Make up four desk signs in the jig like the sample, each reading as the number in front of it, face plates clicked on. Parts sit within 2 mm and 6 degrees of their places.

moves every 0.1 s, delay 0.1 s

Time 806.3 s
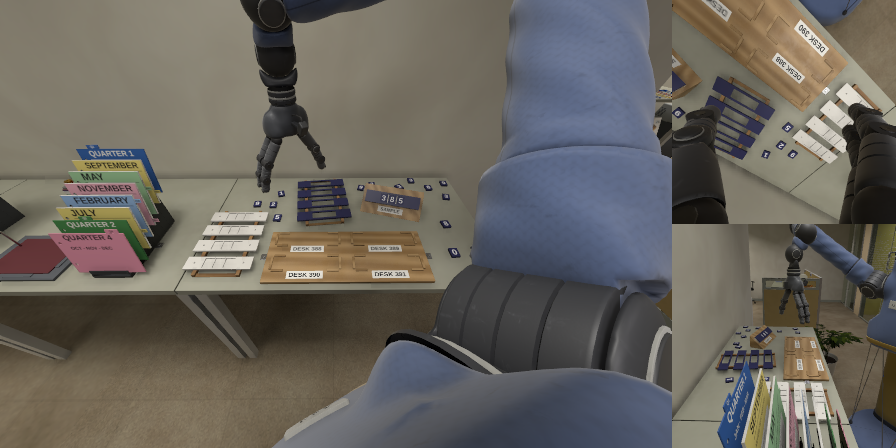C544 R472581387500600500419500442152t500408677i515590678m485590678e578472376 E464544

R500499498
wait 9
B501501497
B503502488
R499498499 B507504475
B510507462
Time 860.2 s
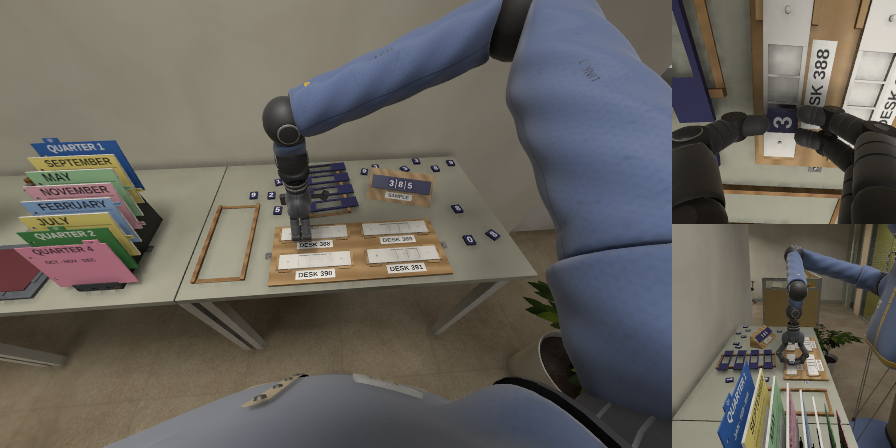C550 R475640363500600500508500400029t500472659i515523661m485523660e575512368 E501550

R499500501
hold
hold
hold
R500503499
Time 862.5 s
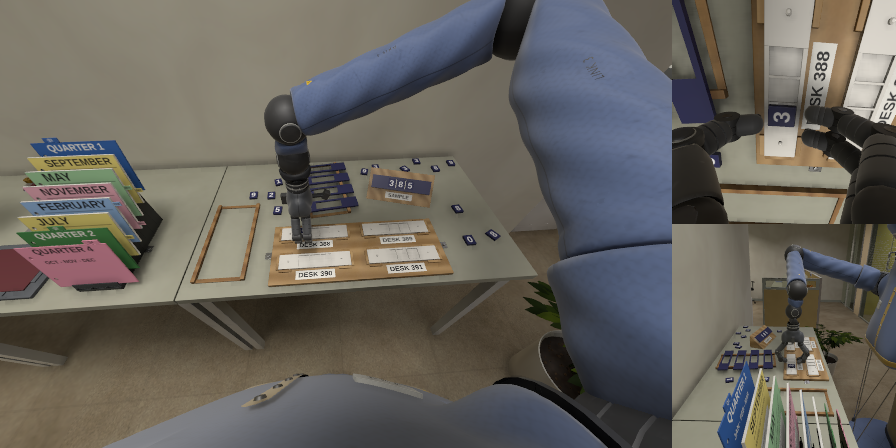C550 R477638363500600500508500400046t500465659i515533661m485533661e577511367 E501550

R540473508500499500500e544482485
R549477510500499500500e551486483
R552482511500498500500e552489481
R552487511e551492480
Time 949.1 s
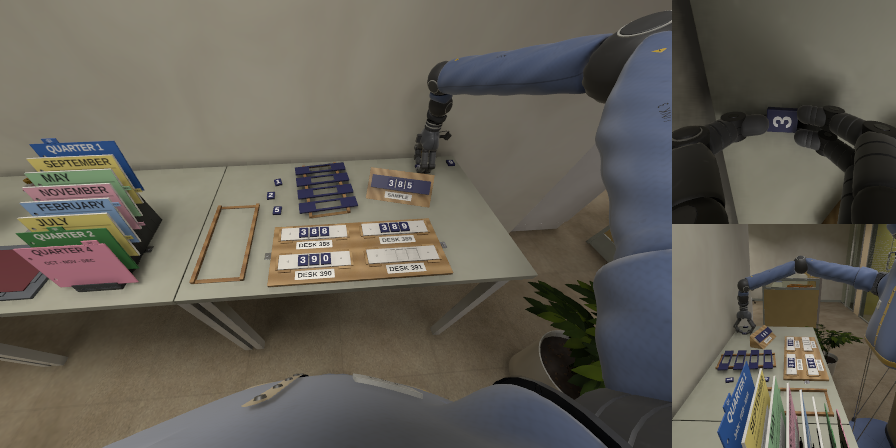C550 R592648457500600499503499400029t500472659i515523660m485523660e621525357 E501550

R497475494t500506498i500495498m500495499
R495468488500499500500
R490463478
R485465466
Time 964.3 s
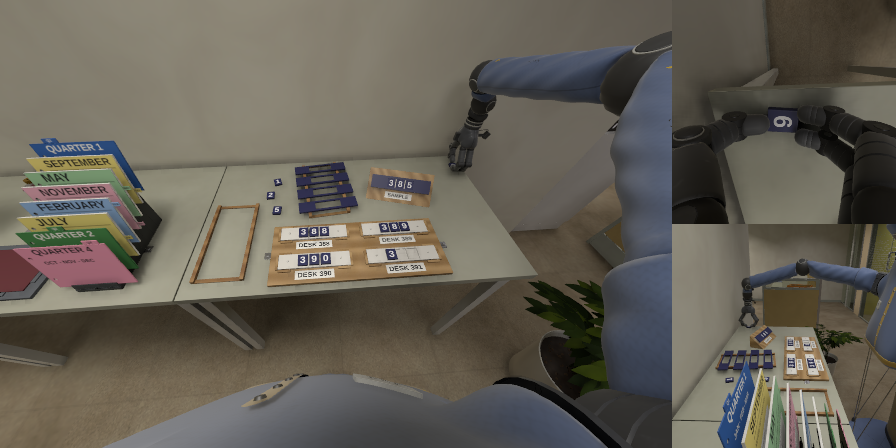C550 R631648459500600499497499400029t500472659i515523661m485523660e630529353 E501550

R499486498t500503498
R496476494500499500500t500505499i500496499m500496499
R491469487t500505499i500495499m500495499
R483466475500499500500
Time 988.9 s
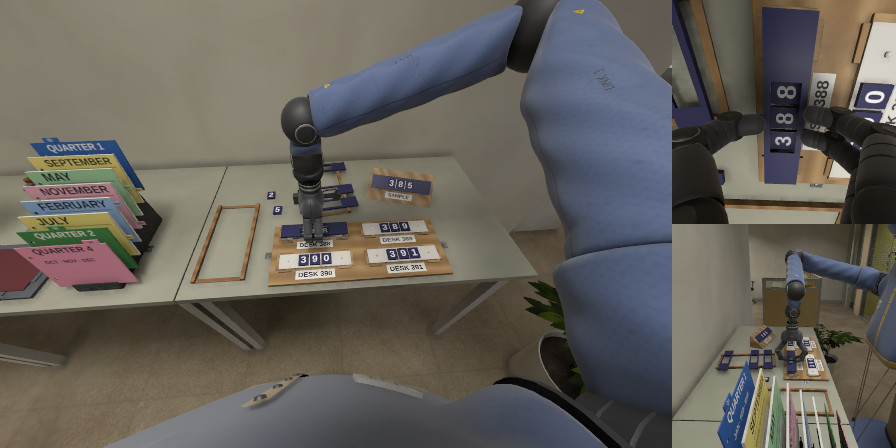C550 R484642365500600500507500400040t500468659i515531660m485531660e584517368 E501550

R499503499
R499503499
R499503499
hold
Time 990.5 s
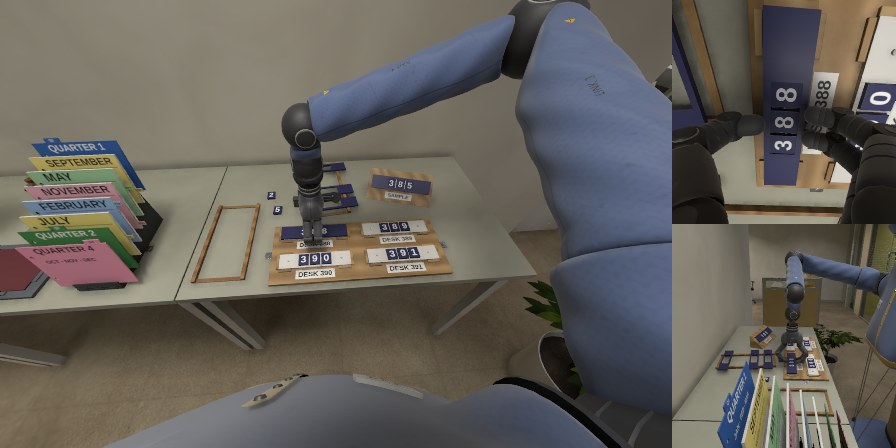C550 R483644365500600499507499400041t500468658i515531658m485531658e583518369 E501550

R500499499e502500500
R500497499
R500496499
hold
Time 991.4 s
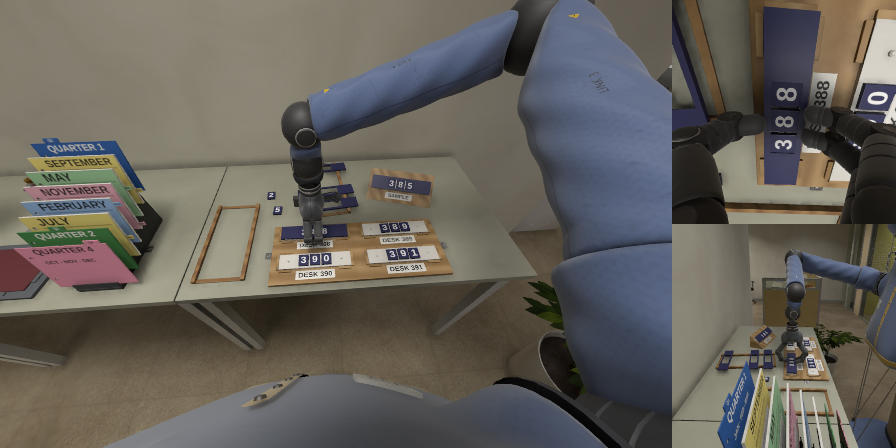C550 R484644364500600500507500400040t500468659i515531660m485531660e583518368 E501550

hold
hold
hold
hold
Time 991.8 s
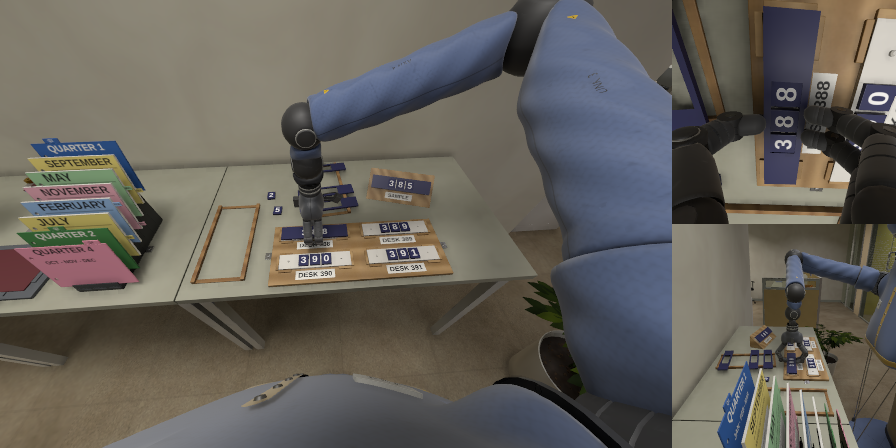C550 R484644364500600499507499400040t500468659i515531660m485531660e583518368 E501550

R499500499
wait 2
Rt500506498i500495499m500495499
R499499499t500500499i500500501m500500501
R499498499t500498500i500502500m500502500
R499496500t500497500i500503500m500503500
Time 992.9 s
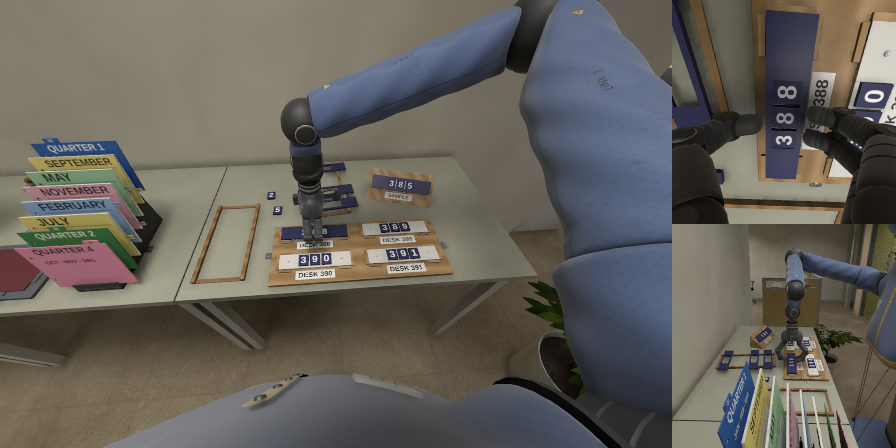C550 R484640366500600499508499400047t500464659i515534660m485534660e584515367 E501550

R500482542e500488496
R500484551500498499500
R500487555
R500490556501498500500
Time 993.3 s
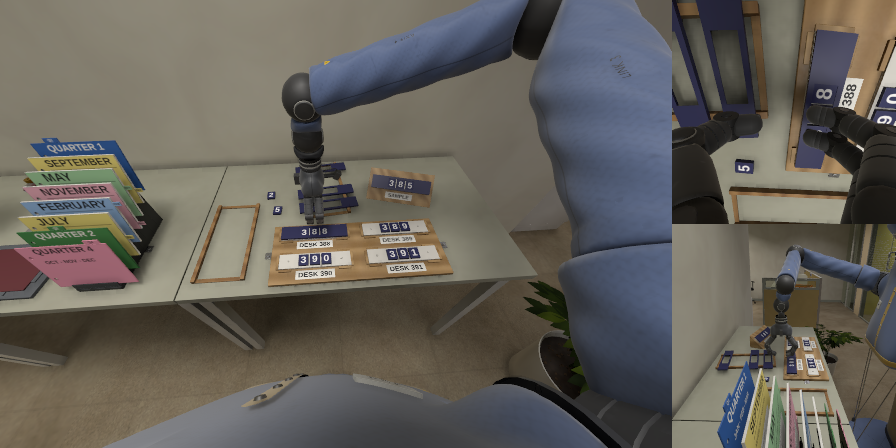C550 R484633384500600499510499401047t500464659i515534660m485534660e583510366 E501550

R500494557
R500496557501498500500e484501503
R500498556e479502504
R500499557502498500500e478504504
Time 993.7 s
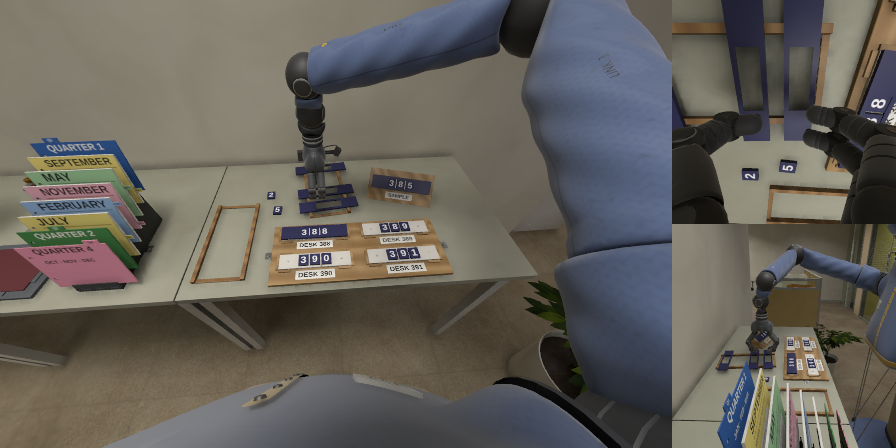C550 R484631408500600498513498401047t500464659i515534660m485534660e577510367 E501550

R499501557502498500500
R500503556502498500500
R499506553
R500508550501498500500
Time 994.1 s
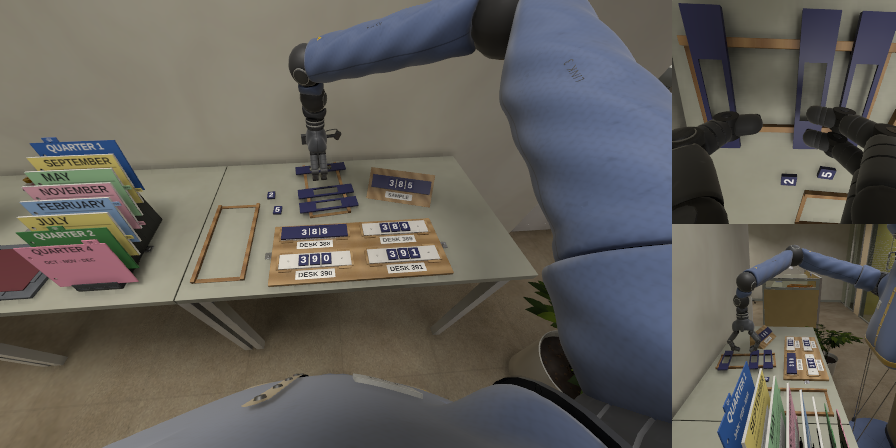C550 R484631429500600498515498401047t500464659i515534660m485534660e569512368 E501550

R499510542
R499511532502499499500
R499509521
R500506512
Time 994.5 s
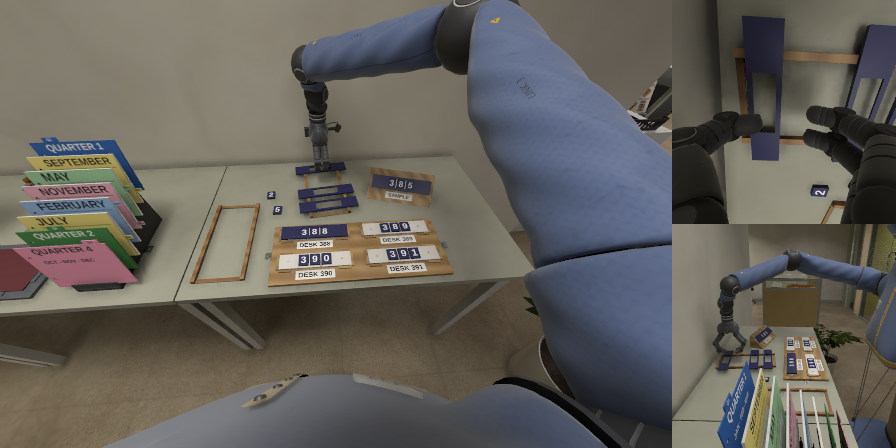C550 R485635446500600498517498401047t500464659i515534660m485534660e557518370 E501550

R499503504501499500500
hold
hold
R499499499
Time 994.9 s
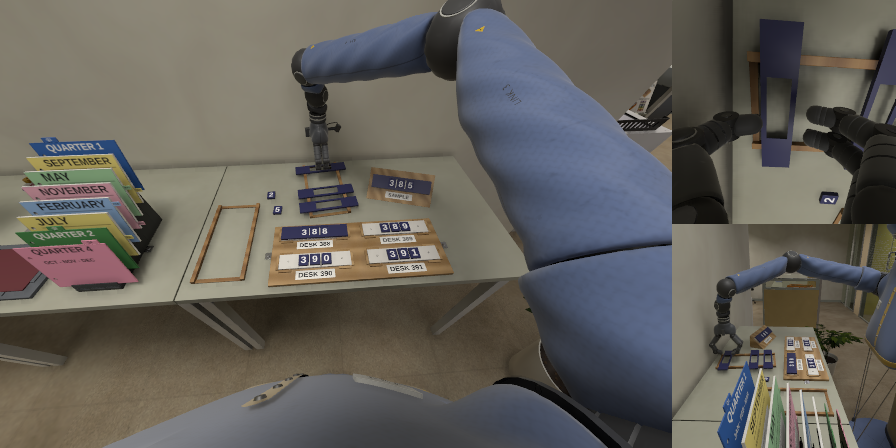C550 R485637450500600499518499402047t500464659i515534660m485534660e554520371 E501550

R499500498500501500500
R500503491499503500500
R500507484498505500500
R501510481498507500500
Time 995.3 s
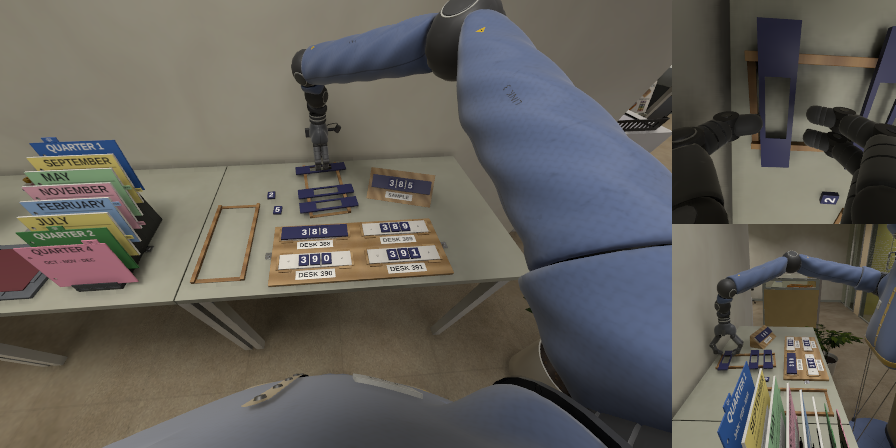C550 R485639448500600498515498401047t500464659i515534660m485534660e557521371 E501550

R500513481498507499500e504509502
R500514487e500509502
R499512494499501500500
R500507497
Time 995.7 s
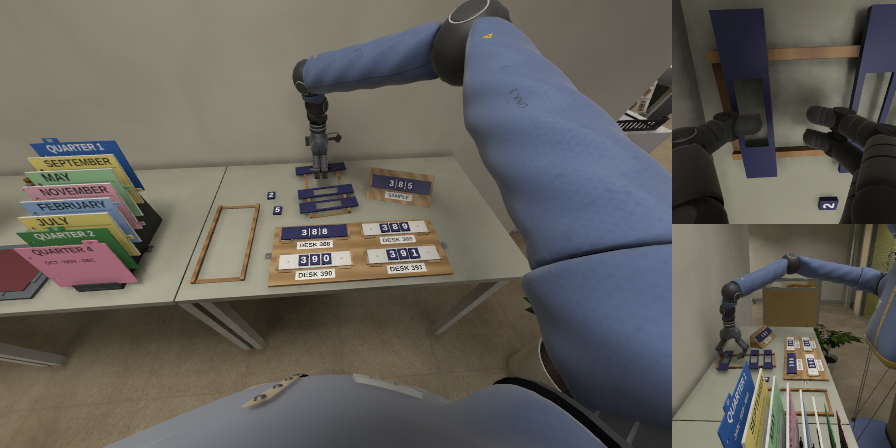C550 R485645442501600496508496400047t500464659i515534660m485534660e559524372 E501550

R500502495
R500498490
R500498487
R500497492
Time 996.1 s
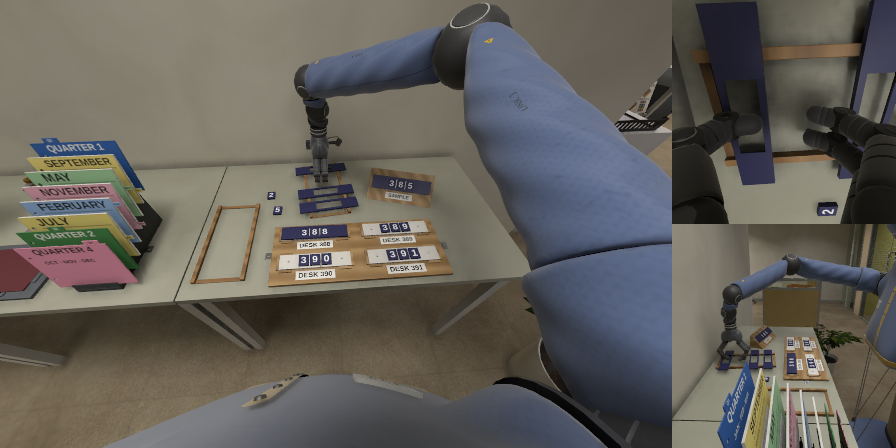C550 R485646440500600496508496400047t500464659i515534660m485534660e561524371 E501550

R499496498
R499492502
R499487503
R498484510501497500500
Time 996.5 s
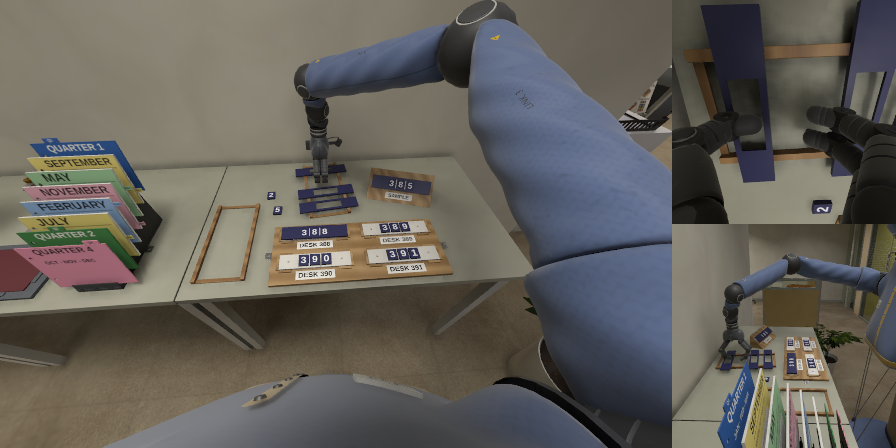C550 R486644439500600496508496400047t500464659i515534660m485534660e562523371 E501550

R497485518502495500500
R497490522503493500500
R497494521503493500500
R498497513
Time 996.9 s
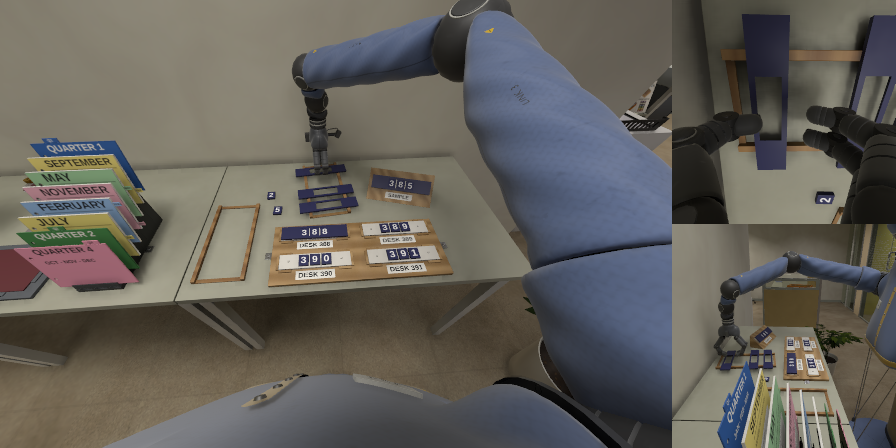C550 R485639447500600498515498401047t500464659i515534660m485534660e556521371 E501550

hold
hold
hold
hold
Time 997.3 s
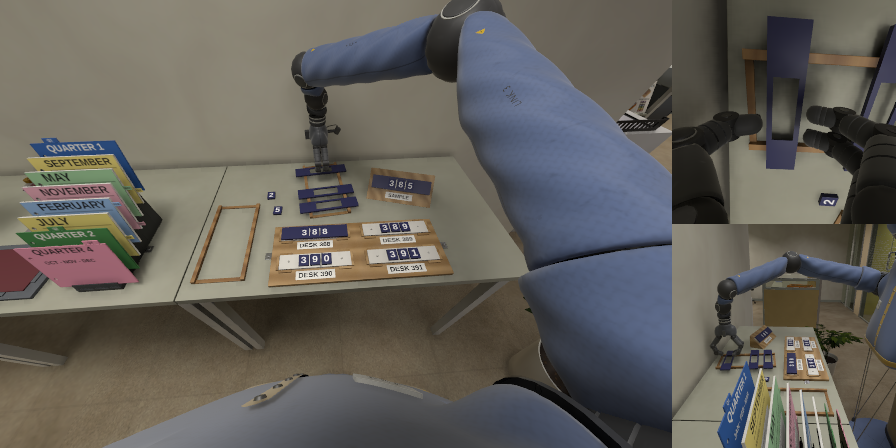C550 R484639449500600499517499402047t500464659i515534660m485534660e555521371 E501550

hold
R500506499
R500513499
R500515499
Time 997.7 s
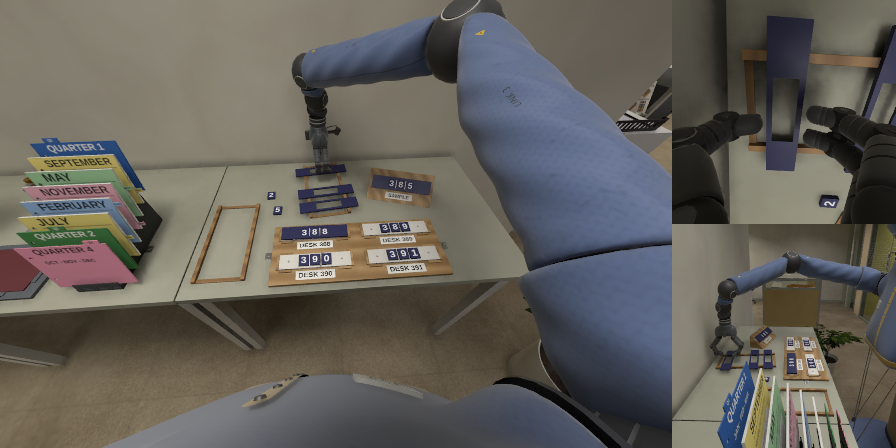C550 R485641449500600499517499402047t500464659i515534660m485534660e555522371 E501550

R499510499
R499507498
R499504498
hold
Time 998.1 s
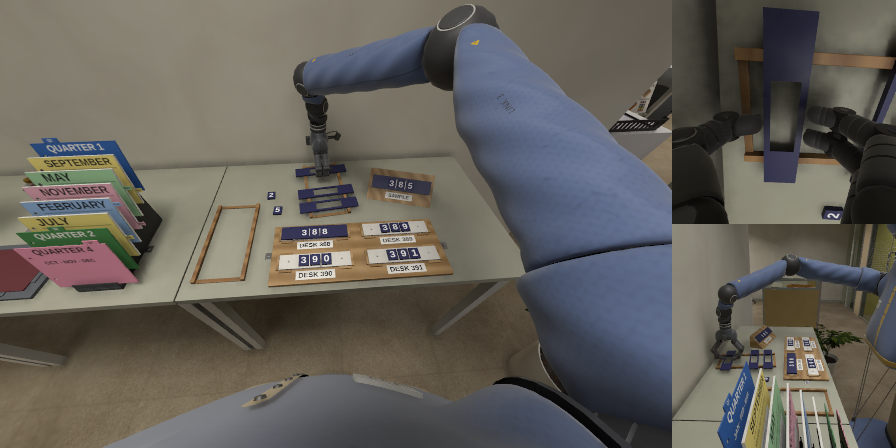C550 R485646449500600499517499402047t500464659i515534660m485534660e555525372 E501550

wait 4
R500498499
hold
hold
hold
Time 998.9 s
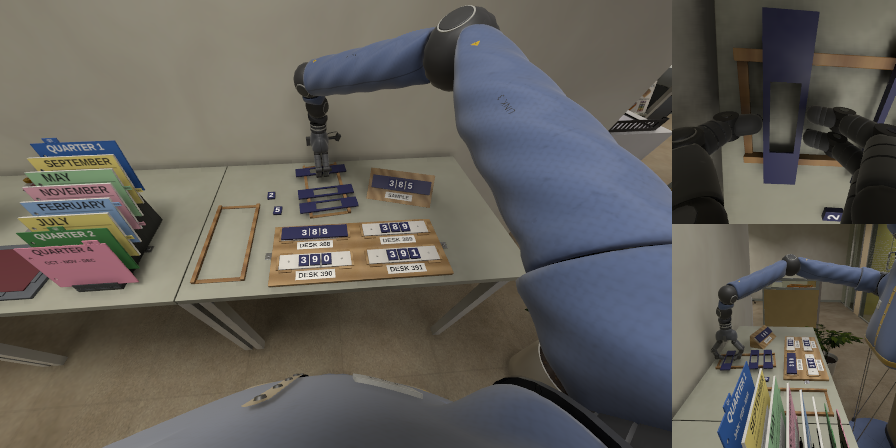C550 R485646449500600499517499402047t500464659i515534660m485534660e555525372 E501550

Rt500504500i500495500m500495500
hold
Ri500495500m500495500
Rt500506500i500495500m500495500
Rt500503498i500499499m500499499
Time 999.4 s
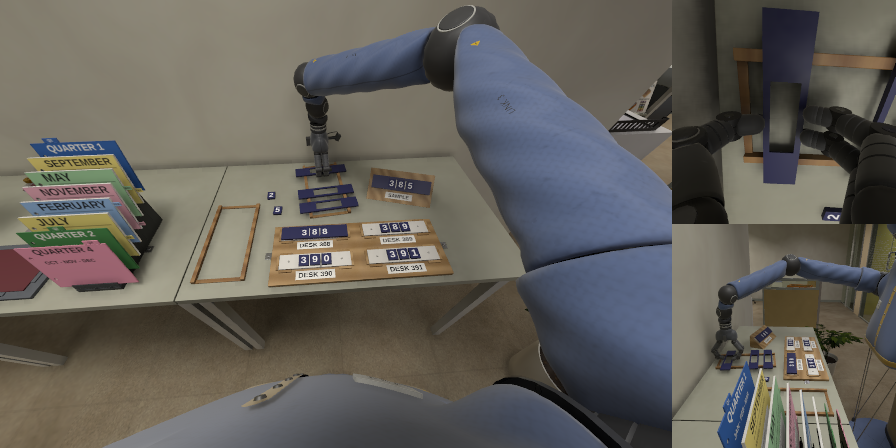C550 R485645449500600499517499402040t500467660i515530661m485530661e555525372 E501550

Rt500505497i500497498m500497498
Rt500507496i500495497m500495497
Rt500507497i500495498
R499495499
R499490499500501500500
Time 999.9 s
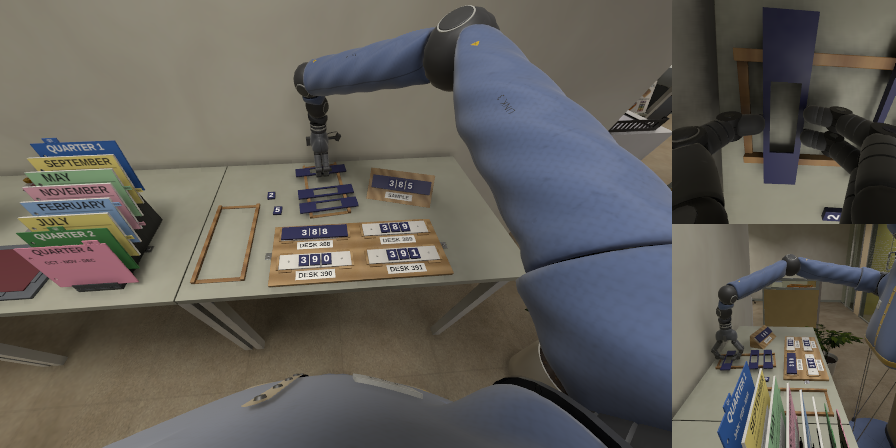C550 R485645449500600499517499402040t500467659i515530660m485530660e555525372 E501550

R501481497i500494498
R505473493500501500500
R512468485500501500500e519478495
R520468476500502500500
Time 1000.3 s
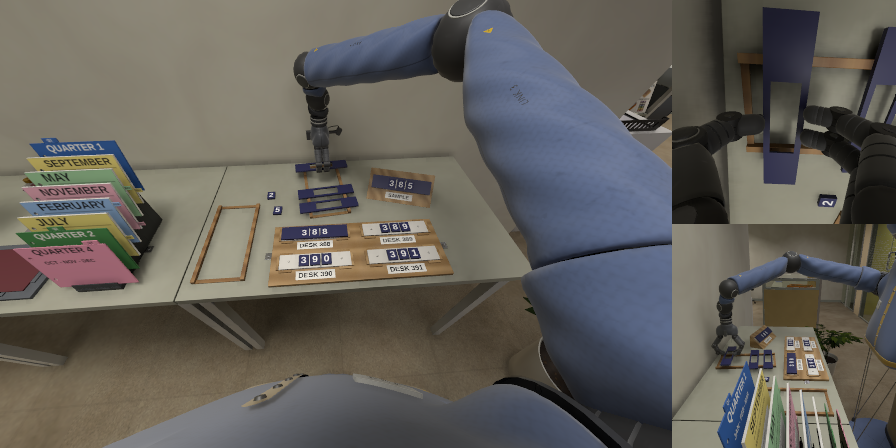C550 R486637447500600500516500401040t500467659i515530660m485530660e558521371 E501550

R528471467
R532476463
R534482461499501500500
R533487460
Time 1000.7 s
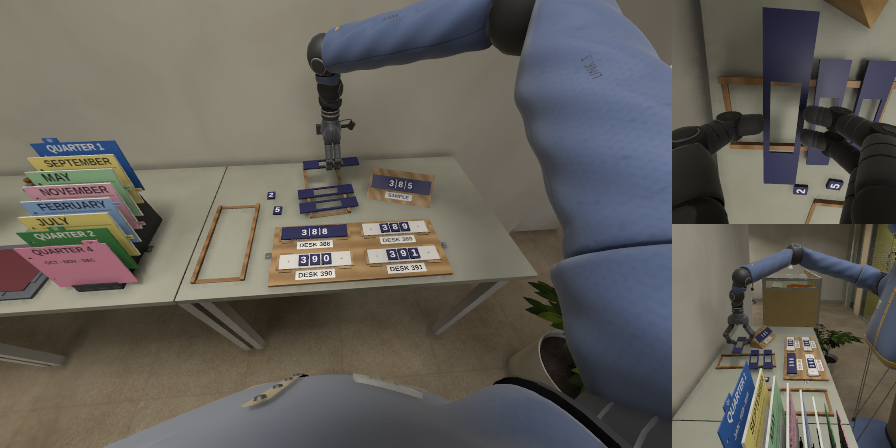C550 R498627434500600501514501401040t500467659i515530660m485530660e576510367 E501550

R534490459499501499500e547490486
R535493458499502499500e545491485
R535495458e546495484
R536496458e546498483
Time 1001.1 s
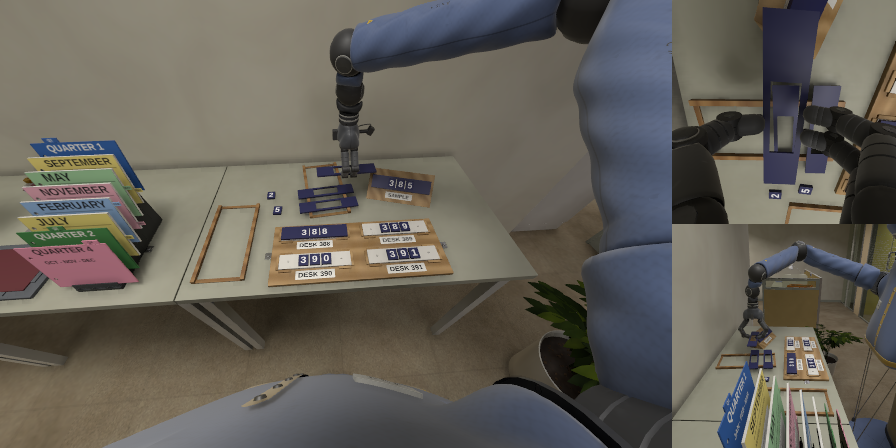C550 R514623416500600501512501401040t500467659i515530660m485530660e602504359 E501550

R536499458498501500500e545500482
R535501459e544501481
R535504459499501500500e543503480
R535506458499502499500
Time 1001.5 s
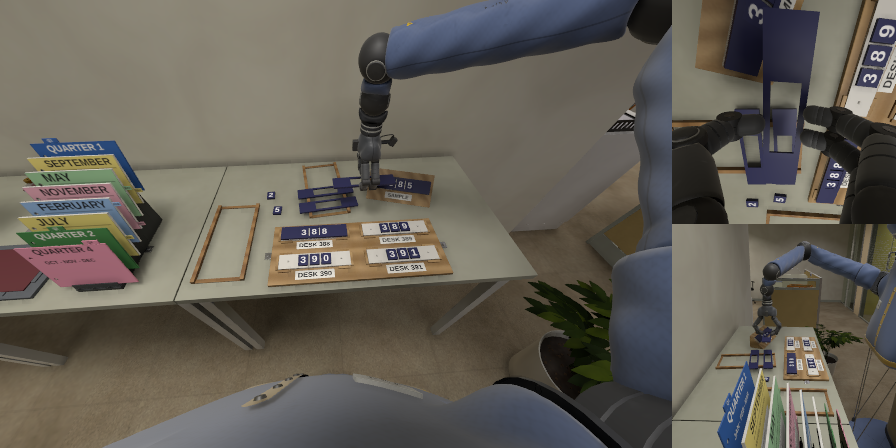C550 R527623401500600500511500401040t500467659i515530660m485530660e616503353 E501550

R535509459
R534512460
R532516462499501500500
R528519466e532514482
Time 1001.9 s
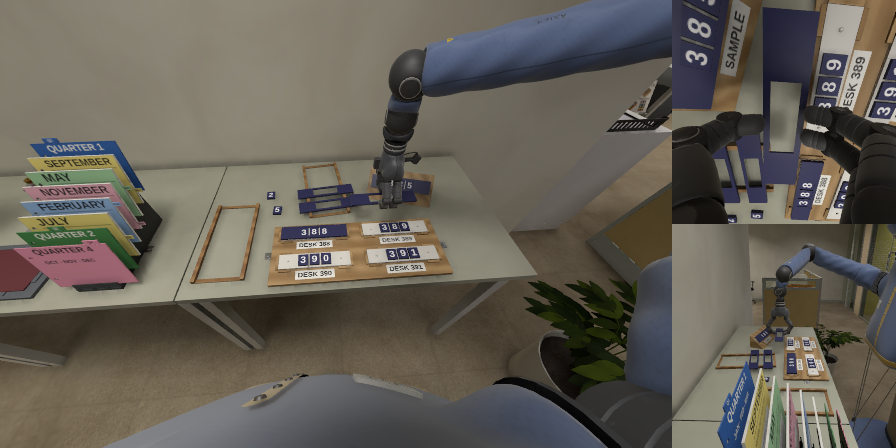C550 R542628384500600500509500400040t500467659i515530660m485530660e633506344 E501550

R522522473499501500500e524514487
R515522481
R508519489499501499500
R503514495
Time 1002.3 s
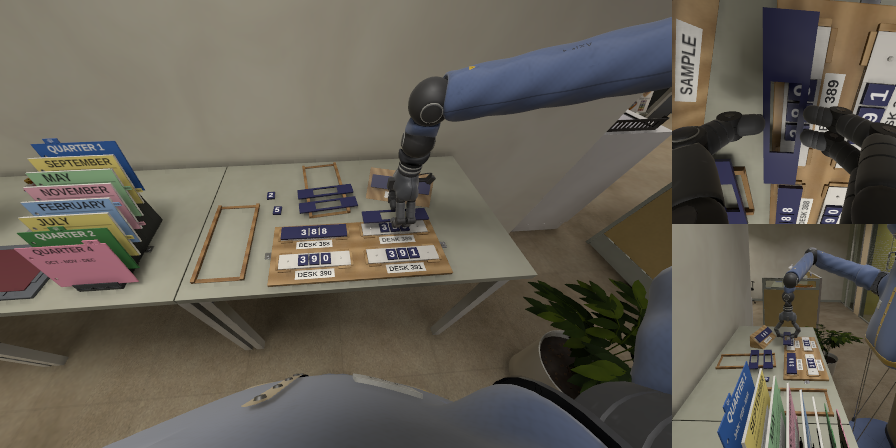C550 R551638374500600500508500400040t500467659i515530660m485530660e644513339 E501550

R500508498
hold
hold
hold
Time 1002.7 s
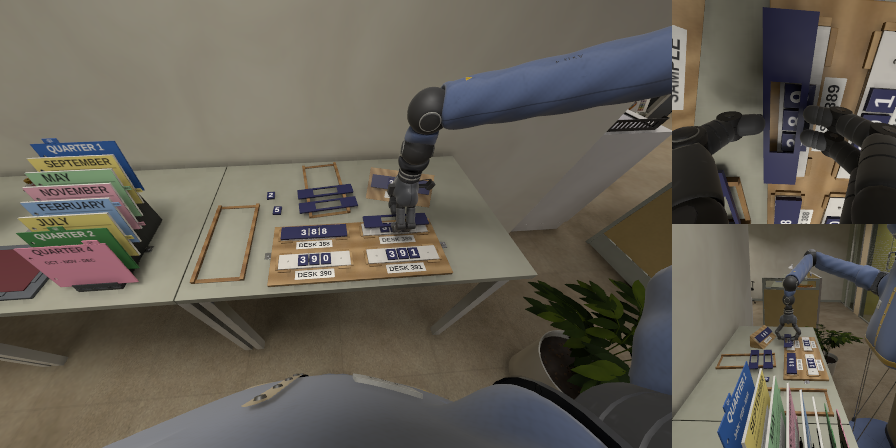C550 R551641374500600499507499400040t500467659i515530660m485530660e644514339 E501550

R498499494
R497501489
R497502487
R497501489
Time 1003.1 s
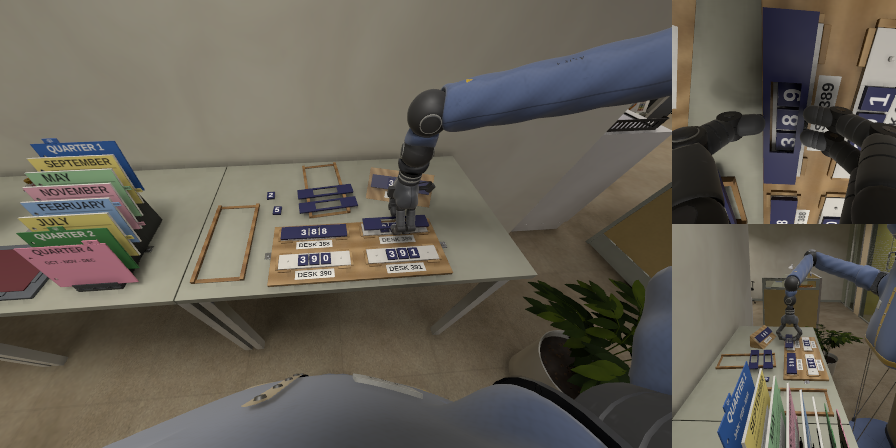C550 R551641371501600499507499400040t500467659i515530660m485530660e644515339 E501550

R498502493
R499503498
R499503500
R499503499
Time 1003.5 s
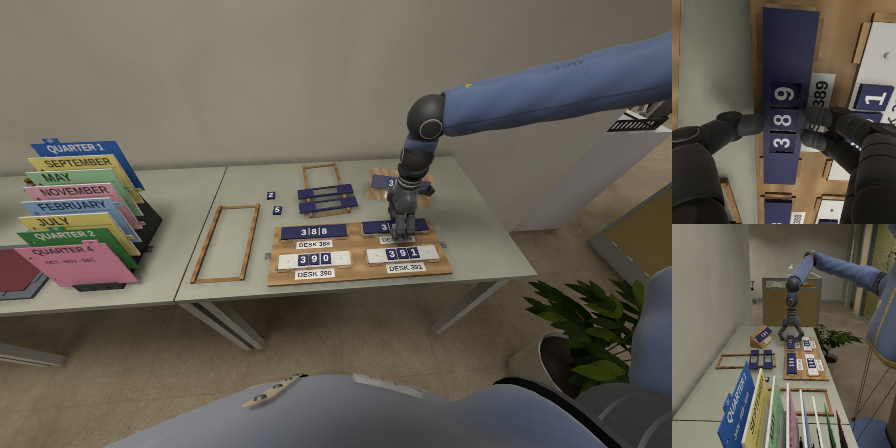C550 R550643369500600499507499400040t500467659i515530660m485530660e644516339 E501550

hold
hold
hold
R499504499t500509497i500493498m500493498e502502500
R499508499t500512496i500491497m500491497e502505501
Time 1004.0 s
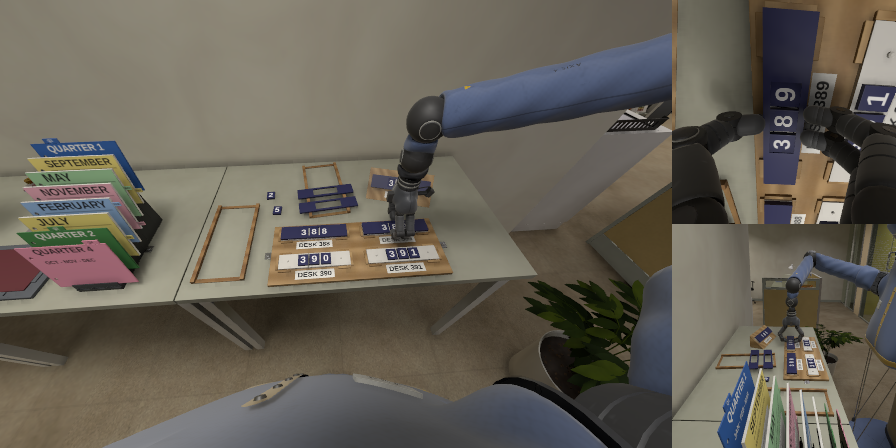C550 R550644369500600499507499400040t500467659i515530660m485530660e644516340 E501550

R499510499i500490497m500490497e501508502
R499513499500500500500t500512495e502510502
R500513499e501509502
R500513499
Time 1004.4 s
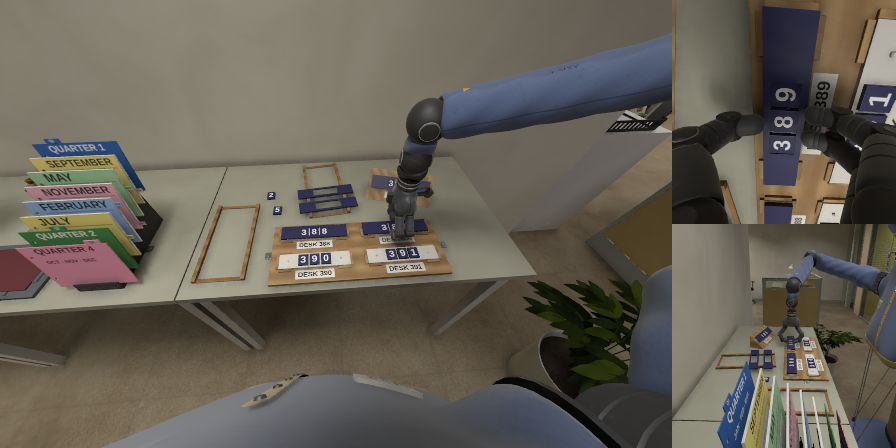C550 R550645370500600500507500400041t500467658i515531658m485530659e644517341 E501550

R500509499
R500504499
R500501499
R500498499
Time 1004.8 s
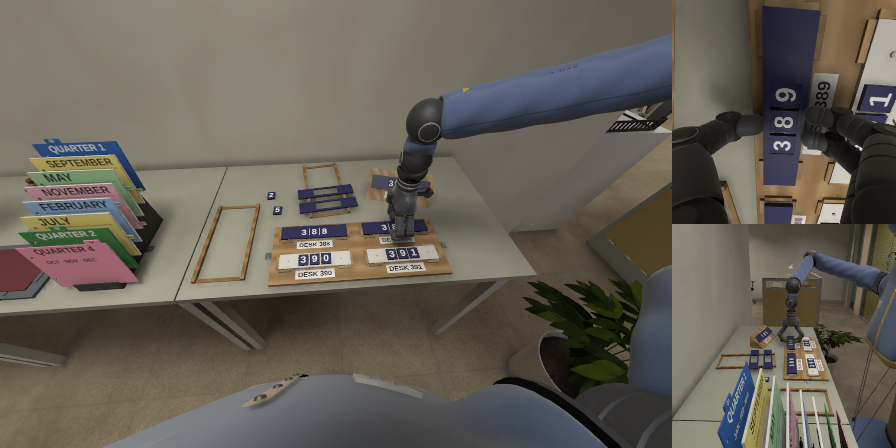C550 R550645370500600499507499400041t500467658i515531659m485531659e644516340 E501550

R499497499
R499496499
R499496499
hold
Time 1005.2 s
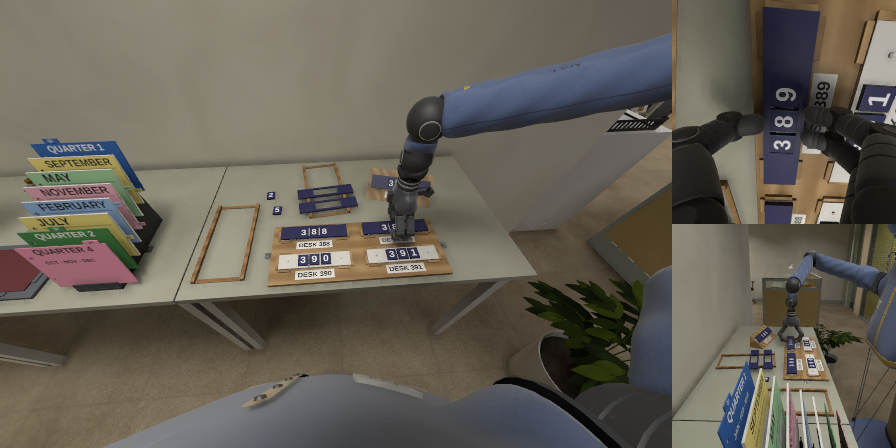C550 R550644369500600499507499400040t500467659i515530660m485530660e644516340 E501550

hold
R499498499
hold
R499500499
R499501499
R499501499
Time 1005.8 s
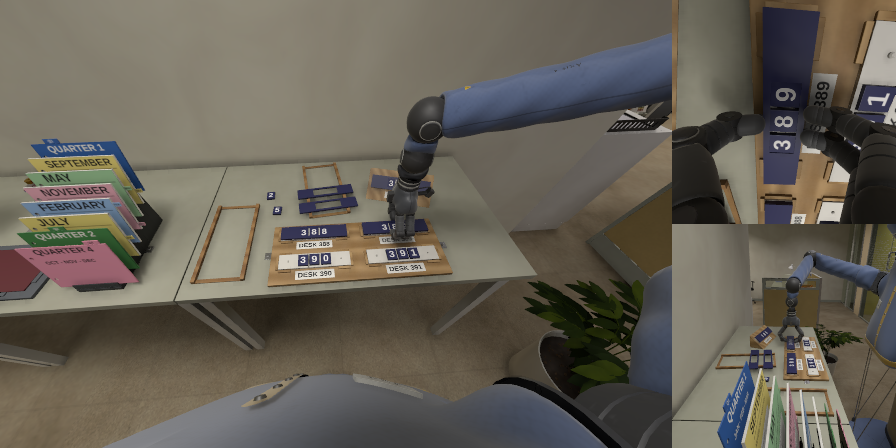C550 R550644369500600499507499400040t500467659i515530660m485530660e644516340 E501550

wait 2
Rt500506498i500495498m500495498
R499498499t500501500i500499500m500499500
R499497499t500498500i500502500m500502500
R499495499t500497499i500503500m500503500
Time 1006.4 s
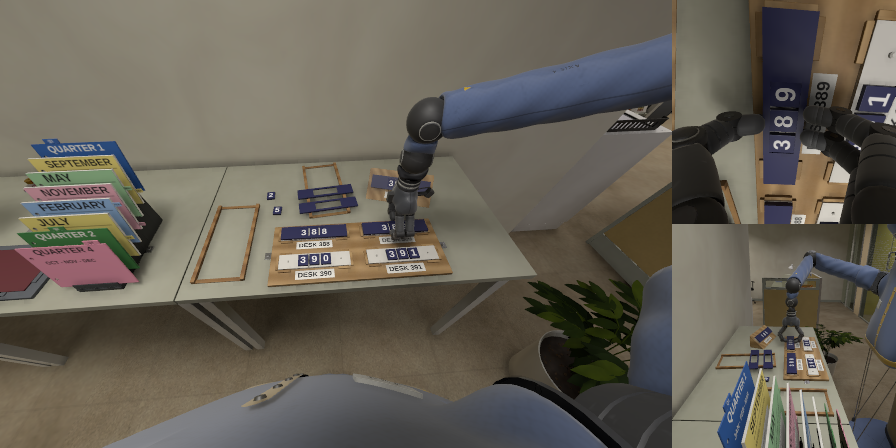C550 R550644369500600499507499400040t500467659i515530660m485530660e644516340 E501550

R498491500t500496500i500504500m500504500
R496486502500499500500t500498500
R487481509
R476479517500498500500e479486511
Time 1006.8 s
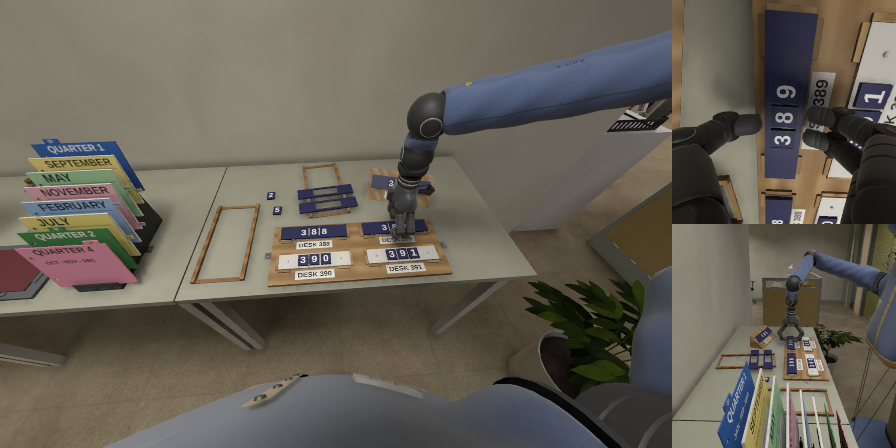C550 R550641370500600499508499400047t500464659i515534660m485534660e644515339 E501550

R464481526t500501500e466486520
R457485531500498500500e460490524
R453488534500498500500
R453491535501498500500
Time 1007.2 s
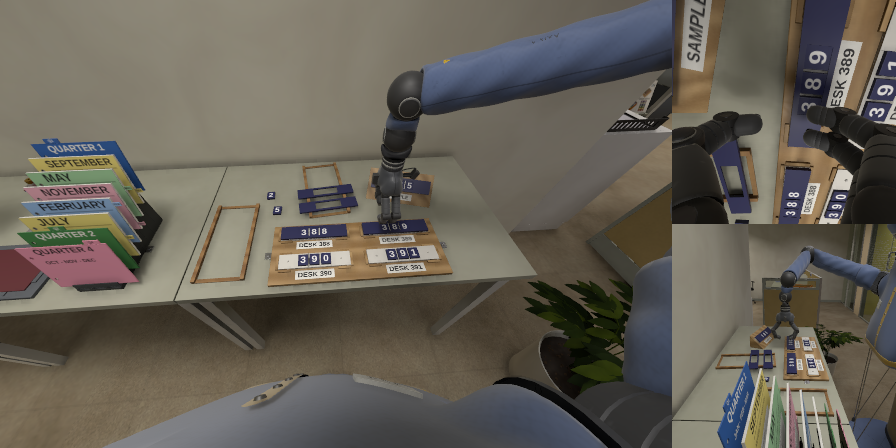C550 R535633382500600499511499401047t500464659i515534660m485534660e626508349 E501550

R454494534501498500500
R453497535501498500500e453502523
R452499535501498500500e452504522
R453501534501498500500e452505520
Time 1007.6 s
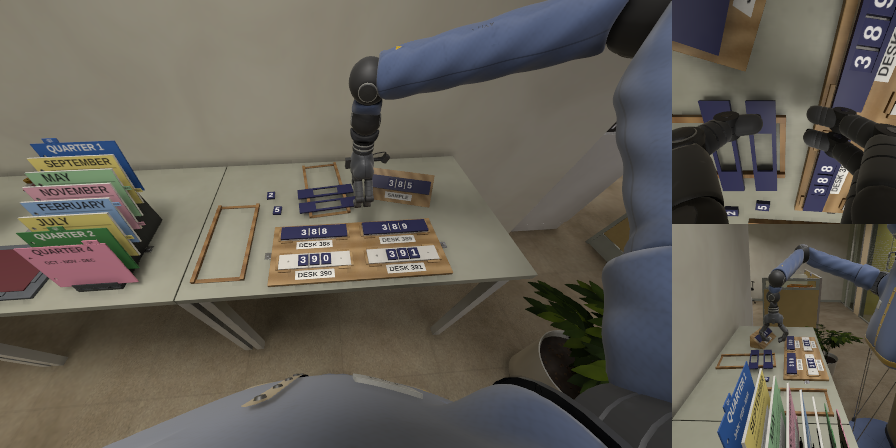C550 R515631396501600499514499401047t500465659i515534660m485534660e606508359 E501550

R455504533501498501500e453508518
R458507531501498501500e455511516
R465509526e462512513
R473509519502499500500
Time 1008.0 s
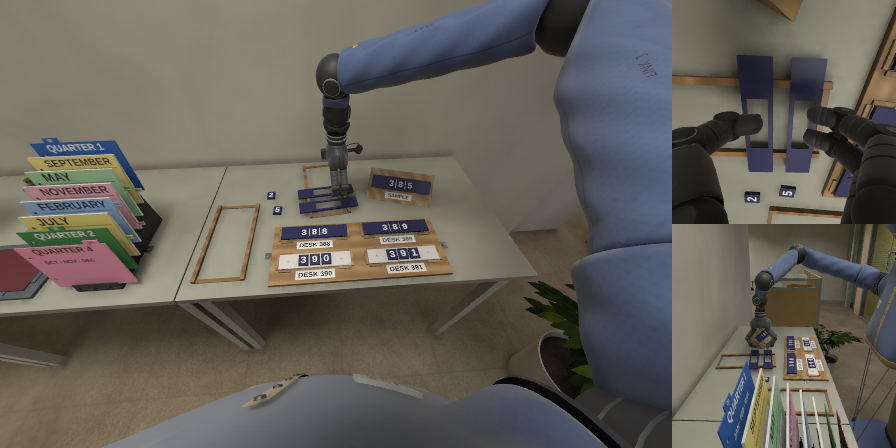C550 R497634410500600498516498401047t500465659i515534660m485534660e587511366 E501550

R483508512502499500500
R490506507
R495503503
hold
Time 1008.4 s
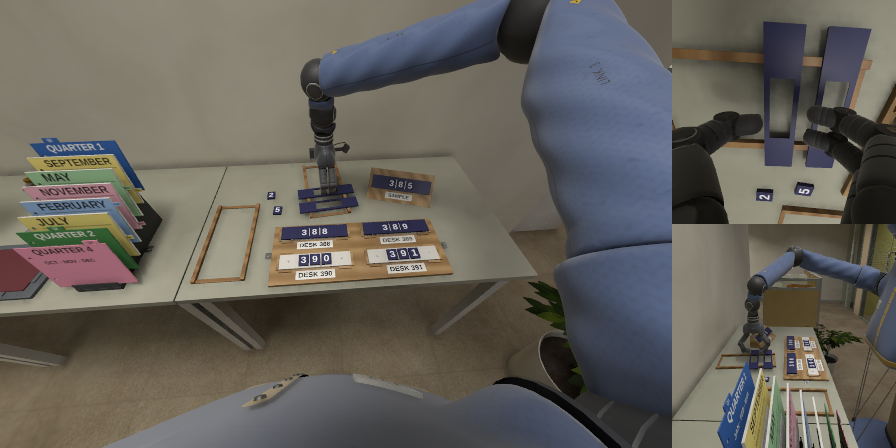C550 R491637415500600499517499402047t500465659i515534660m485534660e581513367 E501550

hold
hold
R500509500
R500518500
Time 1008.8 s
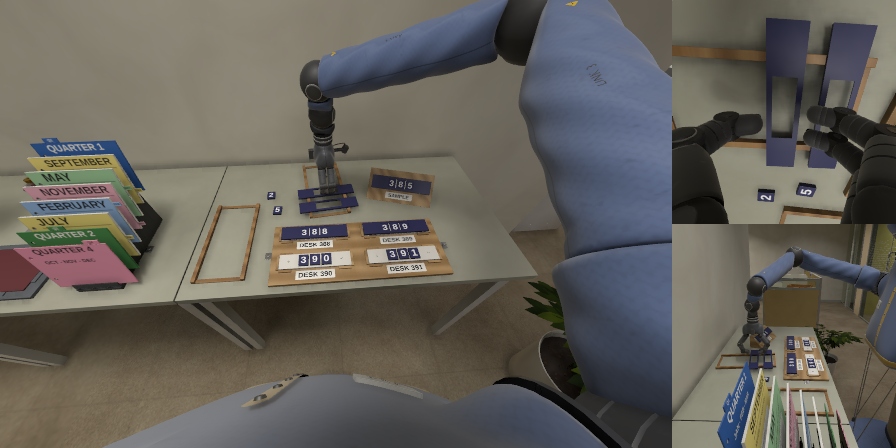C550 R491638415500600500517500402047t500465659i515534660m485534660e581514368 E501550

R500519500
R500512500
R500506499
R499504498
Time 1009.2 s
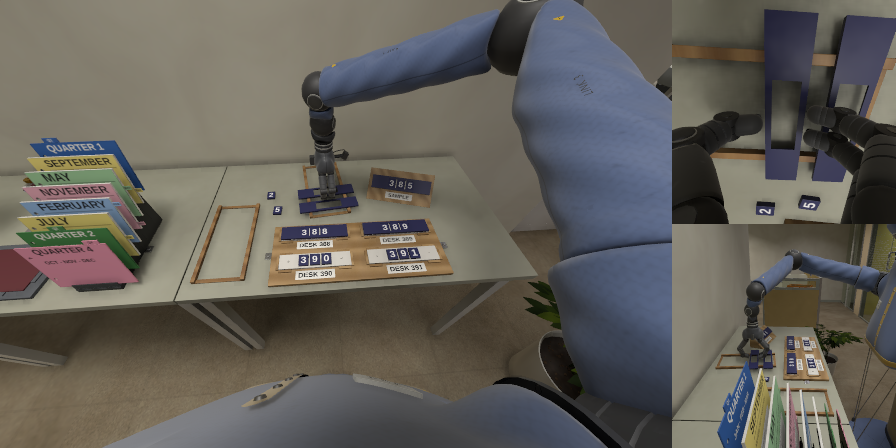C550 R491645416500600500517500401047t500465659i515534660m485534660e580518369 E501550

hold
hold
hold
Rt500503500i500496500m500496500
Rt500504500i500495500m500495500
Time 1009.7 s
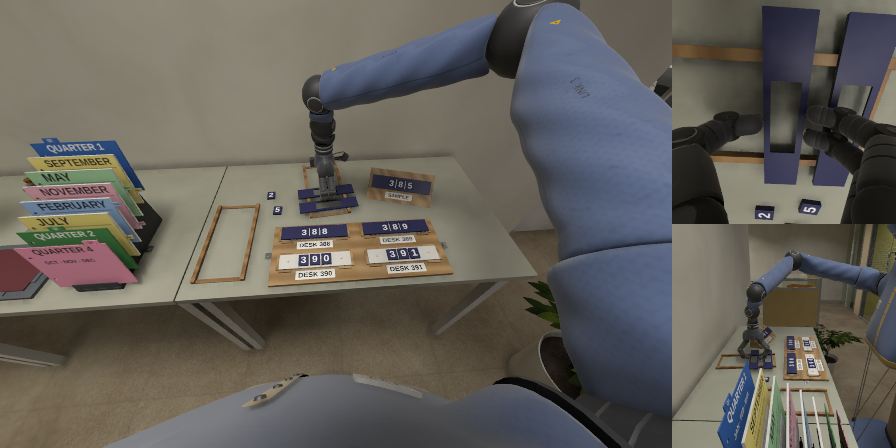C550 R491646416500600500517500401047t500465659i515534660m485534660e580519369 E501550

Ri500495500m500495500
Rt500506500i500495500m500495500
Rt500503499i500499499m500499499
Rt500504498i500498499m500498499
